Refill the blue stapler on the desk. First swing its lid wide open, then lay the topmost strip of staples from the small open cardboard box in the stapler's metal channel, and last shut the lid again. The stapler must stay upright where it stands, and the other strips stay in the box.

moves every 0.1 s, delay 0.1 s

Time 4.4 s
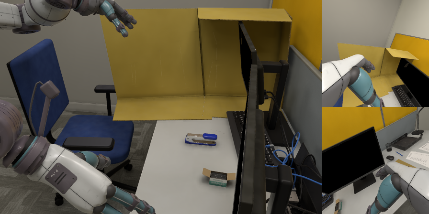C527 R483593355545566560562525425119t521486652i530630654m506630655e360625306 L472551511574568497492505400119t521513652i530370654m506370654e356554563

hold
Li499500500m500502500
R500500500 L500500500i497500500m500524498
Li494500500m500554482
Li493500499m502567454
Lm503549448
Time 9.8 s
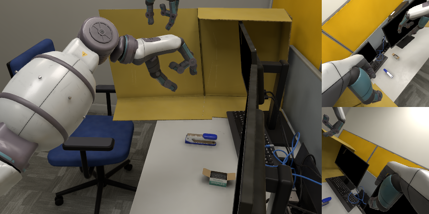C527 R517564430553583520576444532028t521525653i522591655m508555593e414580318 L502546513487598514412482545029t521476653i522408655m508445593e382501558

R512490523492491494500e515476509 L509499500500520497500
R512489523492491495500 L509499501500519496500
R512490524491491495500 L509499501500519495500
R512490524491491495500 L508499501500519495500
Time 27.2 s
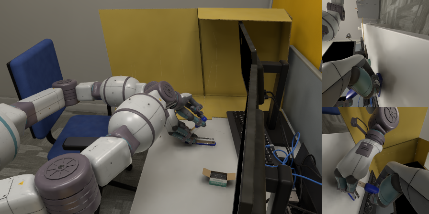C527 R542635493574568497515488598011t521536654i523580655m509555582e452605366 L535659496583554487515501599001t522457653i524427655m509444579e390638559

Li500499500
Lt500501500i500499500
Lt500503500i500497500
Lt499507500i499492500m500501503
Lt499510500i498487500m500502505
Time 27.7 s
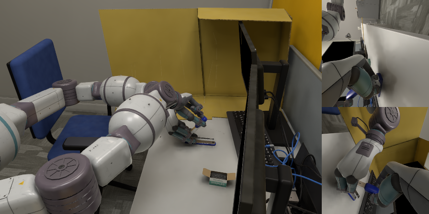C527 R542635493574568497515488598011t521536654i523580655m509555582e452605366 L535659496583554487515500599005t522460653i524425654m509444579e390638559

Li498488500m500501509
Lt500505500i499494500m500500508
Li500499500m500499507
Rt503506499m500500501 L501501500i500502500m500498506
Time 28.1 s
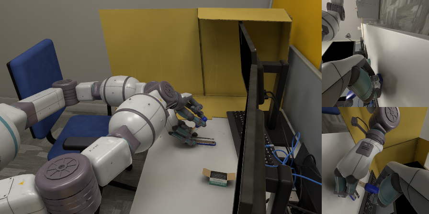C527 R542635493574567497515488598011t521536654i523580655m509555582e452605366 L535659496583554487515500599019t521469653i522413655m509446588e390638559

L500501500t500503500i500499500m499499506
L493501500t500506500i499496500m499499506
L484500502t500506500i499495500m499500506e487520500
L475498504m500500503e481530499
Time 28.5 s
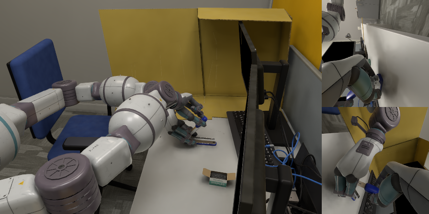C527 R542635493574568497515488598011t522536654i523580655m509555583e452605367 L533659496583554487515500599024t521473653i522411655m508445594e388642559

L471495507499499501500m500501499
L474494512497498503500
L481494519495497505500m500501497
L491493527492495508500m500500498
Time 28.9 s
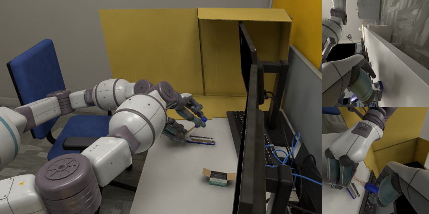C527 R542635493574568497515488598011t523536654i523580655m509555583e452605366 L523657500582556488513503599027t521475653i522409655m508446594e380654558

L498493531489494510500
L505493532487493511500
Rt500506499 L508494530486492512500e506488502
L512494526487491513500
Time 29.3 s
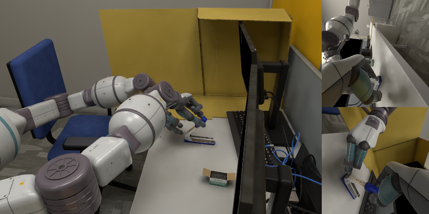C527 R542635493574568497515488598011t523536654i523580655m509555583e452605366 L522655512575564485503520598028t521475653i522409655m508446593e380653558

L513494522487491513500
L514495519487492512500
L514496518486492512500
L515496517487491512500
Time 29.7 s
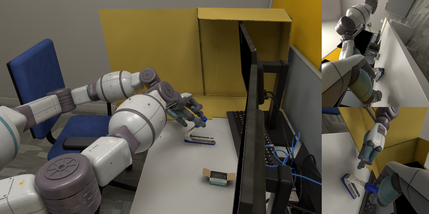C527 R542635493574568497515488598011t523536654i523580655m509555583e452605366 L527653520564574480487537592028t521475653i522409655m508446593e385646559

L515497515487491512500
L515497512487491511500
L515497510486492511500
L515498506486492512500
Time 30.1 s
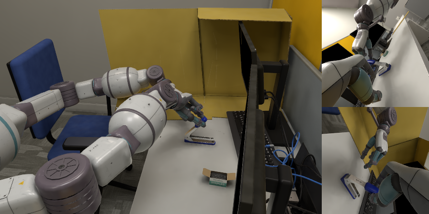C527 R542635493574568497515488598011t523536654i523580655m509555583e452605366 L532652526554579472469549581028t521475653i522409655m508446593e389637560

Rt499506498 L515498503487492512500
L515499500487491512500
L515499499487491512500
L515500500487491512500
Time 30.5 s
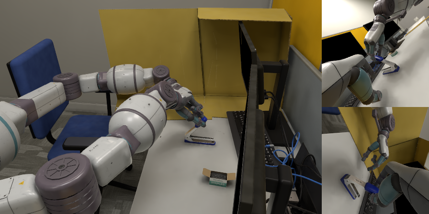C527 R542635493574568497515488598011t522536653i523580655m509555583e452605366 L538651526542582461449557565028t521475653i522409655m508446593e394625559

L515499500487492511500
L512499500489493509500e511483497
Re500501501 L509500499492495507500e508496497
L507501499494496505500e506504499
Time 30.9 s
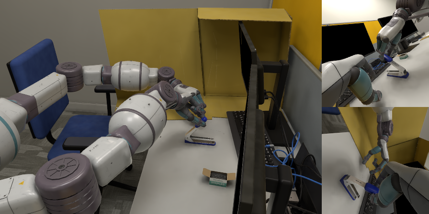C527 R542635493574568497515488598011t521536653i523580655m509555583e453606366 L543651526535581453436558551028t521475653i522409655m508446593e399617558

Re499500500 L507501499494496505500e506504498
L507501499493496506500e506504499
L508500499492496506500e506504498
R500501500 L509502499492495507500e507505498
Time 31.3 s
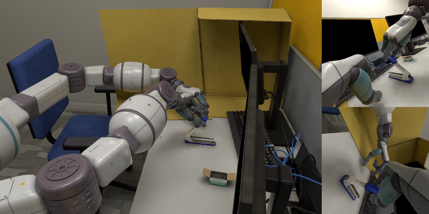C527 R542635493574568497515488598011t521536653i523580655m509555583e453606366 L545651525532579447429557543028t521475653i522409655m508446593e401618557

Re499500500 L510501497491494508500e507505498
L510502495489493510500e507505497
L510501493487492511500e506503497
L509503491486492512500e506504497
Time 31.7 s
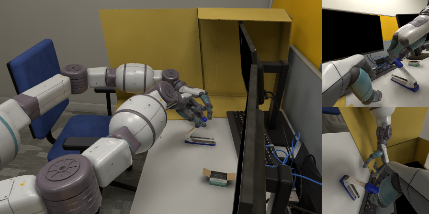C527 R542635493574568497515488598011t521536653i523580655m509555583e453606367 L548651524527576441421552530028t521475653i522409655m508446593e404619556

L508501490486492512500e503503498
L507501488486492512500e502503498
L507501488487491512500
L506502487487491512500
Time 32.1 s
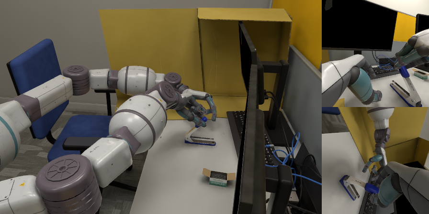C527 R542635493574568497515488598011t521536653i523580655m509555583e453606366 L551651519522567429410542512028t521475653i522409655m508446593e406620555

L506502487487492512500
L506502488486492512500
L506502488487492511500
L505502490489493509500
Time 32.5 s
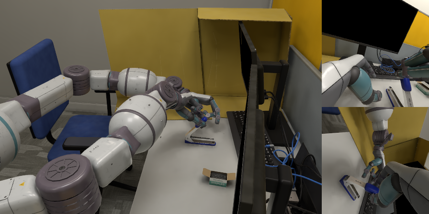C527 R542635493574568497515488598011t521536653i523580655m509555583e453606367 L554651513520556419403525493028t521475653i522409655m508446593e406620555

L504501493493495507500
L502500496496497504500
hold
hold
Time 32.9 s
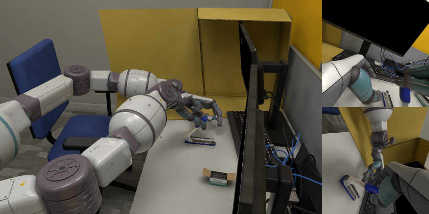C527 R542635493574568497515488598011t521536653i523580655m509555583e453606367 L555651511521551416402517486028t521475653i522409655m508446593e406620555

hold
Lt501500500i500498500
Lt522491501i501490500m500500510
Rt502505499i501494498 Lt553466490i499454492m498484541
Lt564440470i510429477m497430561
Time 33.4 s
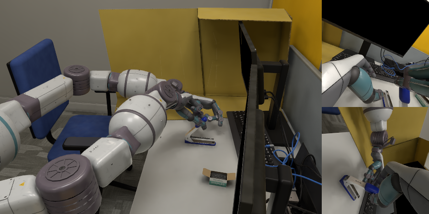C527 R542635493574568497515488598011t521536653i523580655m509555583e453606366 L555651511521551417402518487026t544466654i522394655m508445607e406620555

Lt544423451i514431467m498377530
Lt504426446i511460474m500381490
Lt483451464i508484486
Lt484478484i504495495m501481486
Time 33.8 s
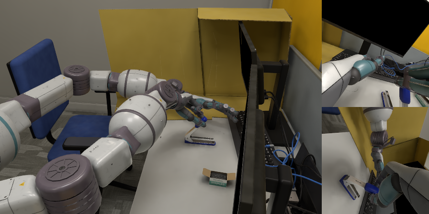C527 R542635493574568497515488598011t522536653i523580655m509555583e453606366 L555651511521551417402518487038t583379596i534326623m506315631e406620555

Lt495500502i498512512m500508506
Lt496519513i489550532m499559528
Lt486537517i489591534m500612505
Lt470551509i493594519m502615458
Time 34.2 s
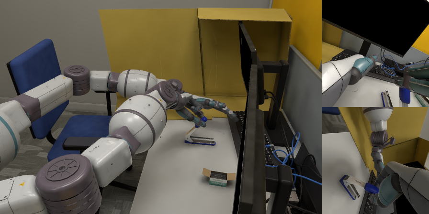C527 R542635493574568497515488598011t522536653i523580655m509555583e453606367 L555651511521551417402518487000t570391606i526371653m505373655e406620555

Lt460552494i500571500m503573443
Lt471534491i501533495
Lt483520493i501512497
Lt491505496m501501493
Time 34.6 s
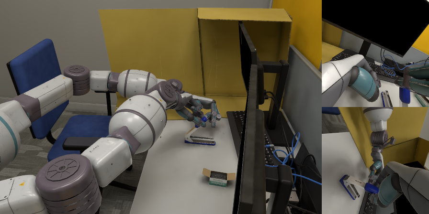C527 R542635493574568497515488598011t522536653i523580655m509555583e453606367 L555651511521551417402518487000t532444602i525436655m508446598e406620555

L500500498t497501497i501505498
L497501492t498501498i501503499m500500496
L494502484
L492503478i500501500
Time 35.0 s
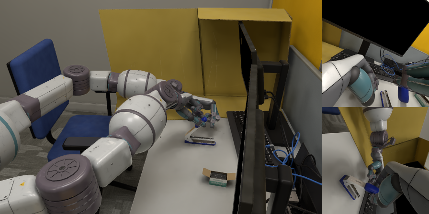C527 R542635493574568497515488598011t522536653i523580655m509555583e453606367 L554652508521551417402518487000t530445600i526440654m508446593e405620555

L492505476i500501500
L493506478
L495507482500499500500
L497508487
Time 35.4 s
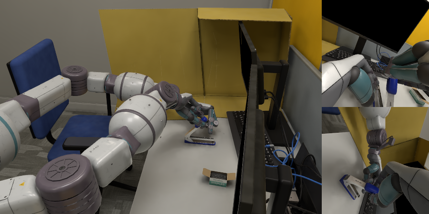C527 R542635493574568497515488598011t522536653i523580655m509555583e453606367 L551654499522551417403518486000t530446600i526440654m508446593e403621556

L498510492
L499509497
R499499500 L500506499
R495497501
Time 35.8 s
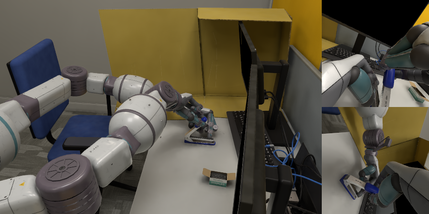C527 R542635493574568497515488598011t522536653i523580655m509555583e453606366 L551657497522551417403518486000t530446600i526440654m508446593e403621556

R489494501500500499500e500492496 L500502499
R482492503e499488494
R477491504500501499500
R474492505500501499500
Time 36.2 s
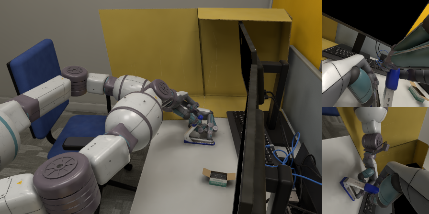C527 R536632494575567496515488598011t522536653i523580655m509555583e452602365 L551657497522551417403518486000t530446600i526440654m508446593e403621556

R473495505
R473498504500501499500
R473502504 Li499501500
R473505504499500499500e500497498
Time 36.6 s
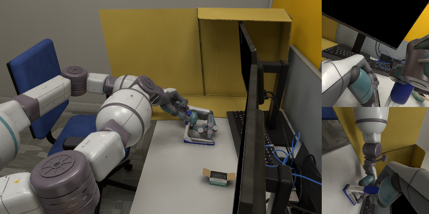C527 R525631496576565496516488598011t522536653i523580655m509555583e452601363 L550657497522551417403518486000t530446600i526440654m508446593e403621556

R474508504499500499500e500498499
R475511504e500499499
R476514504500500499500e501504499
R478517503e501504500
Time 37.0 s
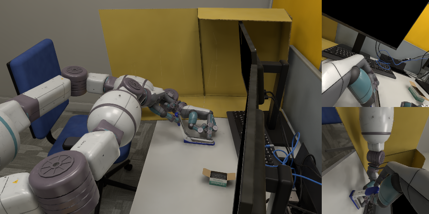C527 R515635498577564495516488598011t522536653i523580655m509555583e453601362 L550657497522551417403518486000t530446600i526441653m508446593e403621556

R479519503500501499500
R482521503
R484523503
R487525502499500500500
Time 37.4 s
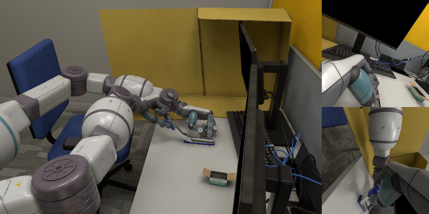C527 R507644499577563495516488598011t522536653i523580655m509555583e453604363 L550657497522551417403518486000t530446600i526441653m508446593e403621556

R489525501
R493522501500500499500e501510501 Li499499500
R496518500
R498513500
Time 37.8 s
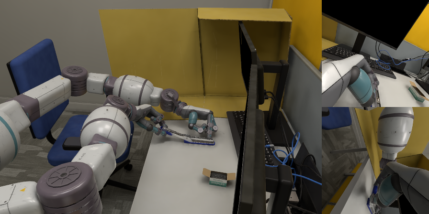C527 R504652500578562495516488598011t522536653i523580655m509555583e454609363 L550657497522551417403518486000t530446600i526441653m508446593e403621556

R499509500
hold
Li499499500
R500500500
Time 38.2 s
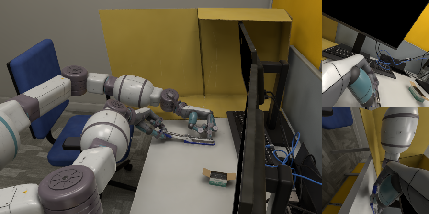C527 R504654500578562495516488598011t522536653i523580655m509555583e454610363 L550657497522551417403518486000t529446600i526441653m508446593e403621556

Li499498500
hold
hold
Li499497501
R499499500
Li499498500
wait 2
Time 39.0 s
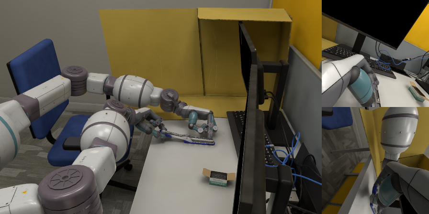C527 R503653500578562495516488598011t522536653i523580655m509555583e454610363 L550657497522551417403518486000t530446600i526440654m508446593e403621556

Rt500504499i500496499
Rt500501500i500499500 Li499498501
Rt500499500i500501500
hold
Rt500499500i500501500
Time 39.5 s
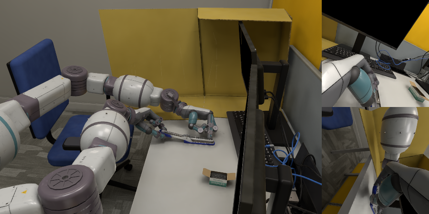C527 R503653500578562495516488598014t521534654i523581655m509555583e454610363 L550657497522551417403518486000t530446600i526439654m508446593e403621556

Ri500501500 Li500501499
Rt501496500i500504500
Rt500495500i499505500m500500503
hold
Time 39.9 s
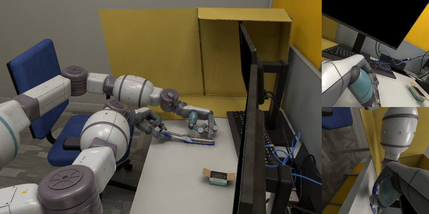C527 R503653500578562495516488598018t522531654i523585655m509555584e454610363 L551657497522551417403518486000t530445600i526440653m508446593e403621556

Rm500500507 Li499499500
Rm500500503 Li500501500
Rm500500503 Li499500501
R501498500t500499500i500501500m500500503 L500499500i500502500
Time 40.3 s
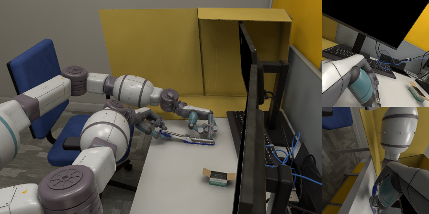C527 R503653500578562495516488598021t521529653i522587655m509554589e454610363 L550657497522551417403518486000t530445600i526440654m508446593e403621556

R501492500t500496500i499504500 L501495499501500500500i500503499
R502484500t500492500i499508500m500500503 L501489498503501500500
R504478496t500491500i499509500 L502484493504501500500
R508477490499500500500e499482492 L503481489505501500500i500499501
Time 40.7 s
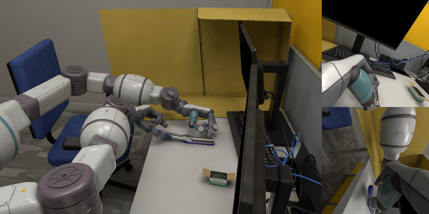C527 R504648499578562495516488598031t521523654i521594655m509554592e454608362 L551654496521554418403518487000t530445600i526443652m508446593e403620556

R512481481499501500500 L504484482507501500500e506495497
R515486474498501500500 L505487477508501500500i500501500
R518495464498502501500 L506492471509501501500i499500500
R522498458498502501500e503493465 L508494466510501501500i500499500
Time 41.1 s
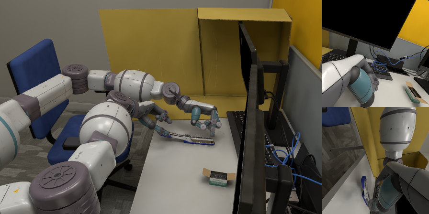C527 R510642489578562492518490598036t521519653i521597655m509554592e454603354 L553649488520562424402519490000t530446600i526441653m508446593e407617555

R523501453498502500500e502493462 L508496462511501500500
R523500453497502500500e501494462 L507498462512501500500e519482490
R523501453497503500500e500496463 L507498461512501500500
R524503453497503501500 L508500461512501501500
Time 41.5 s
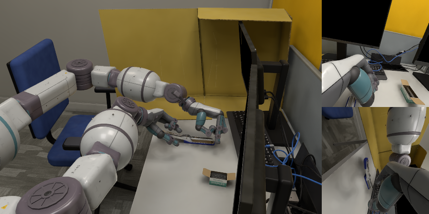C527 R518643471577562488520494598036t521519653i521597655m509554592e454601339 L555648473518573434402520495000t529446600i526441653m508446593e414610550

R525502452497503501500 L509498460511501501500
R523502452497502501500 L508498460511501501500
R522501453497502500500e496496466 L507498460511501500500
R522501455497502500500e495495468 L507499462511501500500
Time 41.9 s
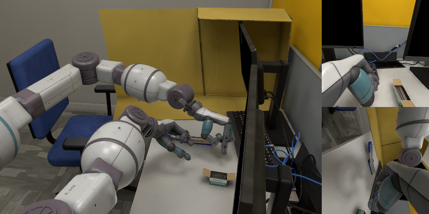C527 R528643449577562482524498597036t521519653i521597655m509554592e453601325 L559648456517583447402520500000t529446600i526441653m508446593e424599543

R520501461498502500500e495496473 L506499468510501500500
R515501469498502500500 L505499475508501500500e517483483
R511501479 L503499483505501500500
R507500487499501500500 L502500488503501500500
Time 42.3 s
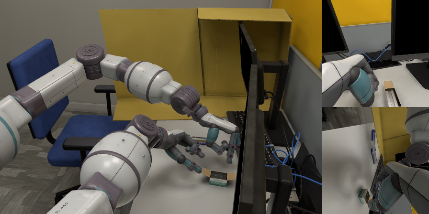C527 R533643438577561480526500597036t521519653i521597655m509554592e451599316 L560648447516588455402519503000t529446600i526441653m508446593e431591535

R504501493 L502501494502500500500
R502500496 L501500496
hold
hold
